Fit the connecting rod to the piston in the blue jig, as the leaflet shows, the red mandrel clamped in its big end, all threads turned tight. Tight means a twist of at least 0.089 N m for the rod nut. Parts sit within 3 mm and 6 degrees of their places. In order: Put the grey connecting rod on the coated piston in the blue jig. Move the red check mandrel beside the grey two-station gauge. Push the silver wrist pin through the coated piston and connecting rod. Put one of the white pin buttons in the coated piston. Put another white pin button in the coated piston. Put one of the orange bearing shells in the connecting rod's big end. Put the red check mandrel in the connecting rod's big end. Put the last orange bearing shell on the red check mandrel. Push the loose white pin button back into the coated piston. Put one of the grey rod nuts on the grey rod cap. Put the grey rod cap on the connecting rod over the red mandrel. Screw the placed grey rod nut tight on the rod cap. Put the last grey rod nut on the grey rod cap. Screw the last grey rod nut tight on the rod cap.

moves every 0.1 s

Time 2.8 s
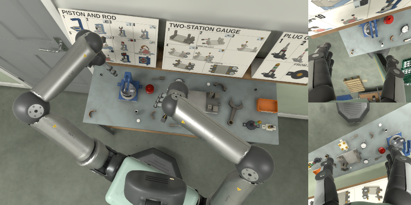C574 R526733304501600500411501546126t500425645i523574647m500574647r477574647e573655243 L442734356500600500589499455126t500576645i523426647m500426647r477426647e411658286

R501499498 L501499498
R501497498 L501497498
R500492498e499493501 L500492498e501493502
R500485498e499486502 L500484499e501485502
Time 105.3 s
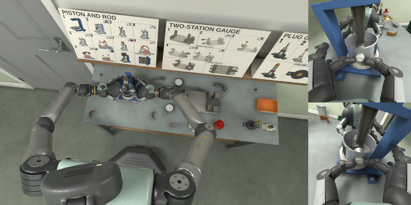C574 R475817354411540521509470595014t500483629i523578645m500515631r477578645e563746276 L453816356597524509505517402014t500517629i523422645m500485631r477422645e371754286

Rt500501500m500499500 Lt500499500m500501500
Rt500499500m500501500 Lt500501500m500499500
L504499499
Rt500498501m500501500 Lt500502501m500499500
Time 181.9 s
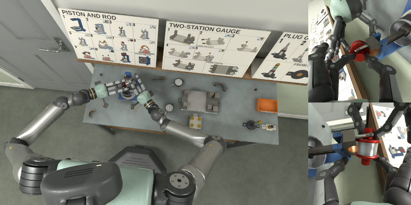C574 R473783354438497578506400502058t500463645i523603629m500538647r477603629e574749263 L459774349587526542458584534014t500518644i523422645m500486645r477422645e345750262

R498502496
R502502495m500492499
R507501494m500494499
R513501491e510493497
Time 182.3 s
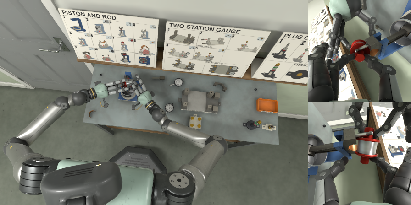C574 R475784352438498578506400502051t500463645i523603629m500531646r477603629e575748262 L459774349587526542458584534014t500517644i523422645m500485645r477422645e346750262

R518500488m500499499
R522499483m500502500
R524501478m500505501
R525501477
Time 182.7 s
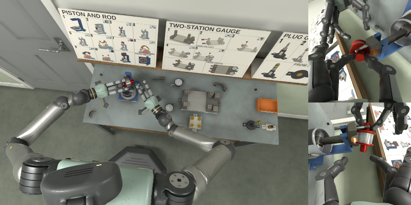C574 R484784345437498578505400502053t500463645i523603629m500533647r477603629e583745256 L459774349587526542458584534014t500517644i523422645m500485645r477422645e346750262

R524500478
R520499482
R514500487
R506499493
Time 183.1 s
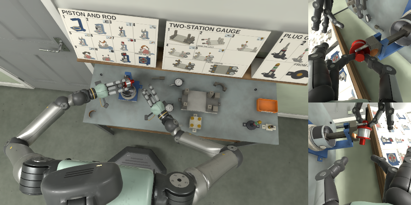C574 R492784338438498578505400502055t500463645i523603629m500535647r477603629e589742250 L459774349587526542458584534014t500517644i523422645m500485645r477422645e346750262

hold
hold
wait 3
R502500498
hold
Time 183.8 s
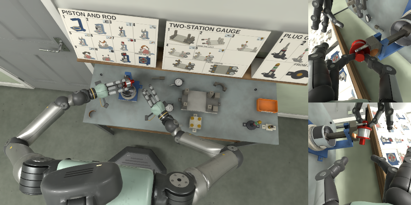C574 R492784338437498578505400502055t500463645i523603629m500535647r477603629e589742249 L459774349587526542458584534014t500517644i523422645m500485645r477422645e346750262

hold
hold
R500499499
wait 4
L501496500500502499500
L502493502499503498500
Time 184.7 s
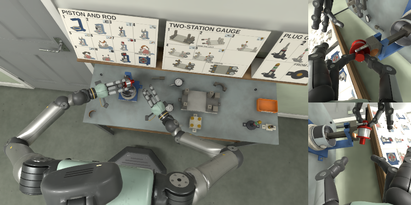C574 R492784338438498578505400502055t500463645i523603629m500535647r477603629e589742249 L460773349588526541459584535014t500517644i523422645m500485645r477422645e346750263

L502491503499504497500
L500491505499505496500
L498492506498508495500t500476488i500501500m500535479r500501500
L497492506496511494500
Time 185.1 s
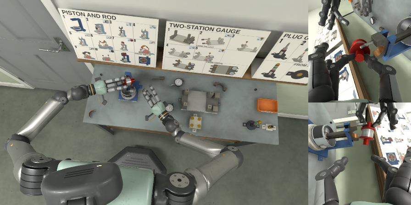C574 R492784338438498578505400502055t500463645i523603629m500535647r477603629e589742249 L460770351592522532467587536014t500517644i523422645m500485645r477422645e347749267

L497493506496512493500
L497494505496512492500
L496497504496513493500
L494498505496513493500
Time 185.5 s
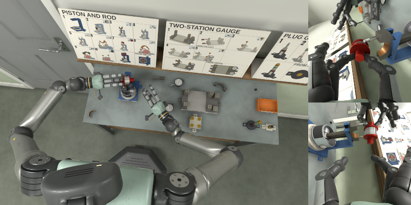C574 R492784338438498578505400502055t500463645i523603629m500535647r477603629e589742249 L458768354598513513483592535014t500517644i523423645m500485645r477423645e351747276

L493500505496512493500
L493502504496512493500
L494502504496511493500
L494501504497510494500
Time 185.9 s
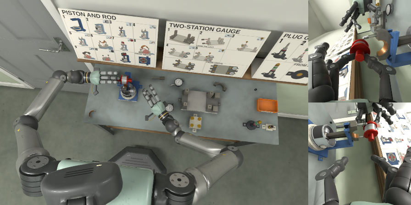C574 R492784338438498578505400502055t500463645i523603629m500535647r477603629e589742249 L455769356600502495499595530014t500517644i523423645m500485645r477423645e358743288

L497500501498506497500
hold
hold
hold
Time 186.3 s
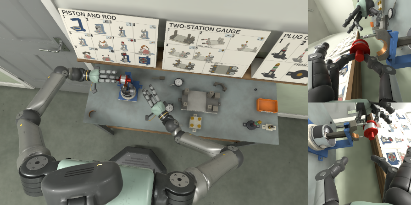C574 R492784338438498578505400502055t500463645i523603629m500535647r477603629e589742249 L455769357599500489503596529014t500517644i523423645m500485645r477423645e360740292

hold
hold
hold
L500499499
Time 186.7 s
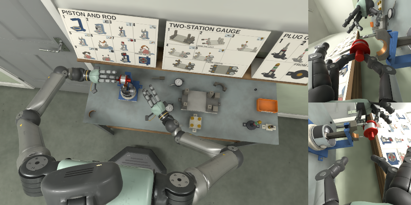C574 R492784338438498578505400502055t500463645i523603629m500535647r477603629e589742249 L455769357599500489503596529014t500517644i523423645m500485645r477423645e360740292

L500501499500499499500
L500504498500498497500
L501508498500498497500
L501509498500499498500
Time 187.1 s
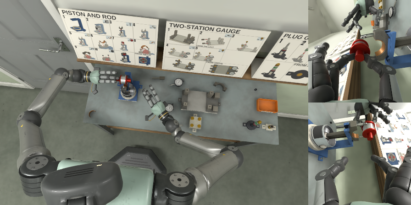C574 R492784338438498578505400502055t500463645i523603629m500535647r477603629e589742249 L455771357600497492505596529014t500517644i523423645m500485645r477423645e361742291

L500509498
L500509499500500499500
L501509499
L501508499
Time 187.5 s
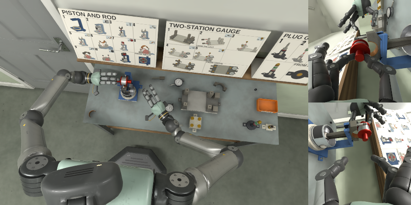C574 R492784338438498578505400502055t500463645i523603629m500535647r477603629e589742249 L455776357600496492506596528014t500517644i523423645m500485645r477423645e363743292

L500505499
hold
L500499498
hold
hold
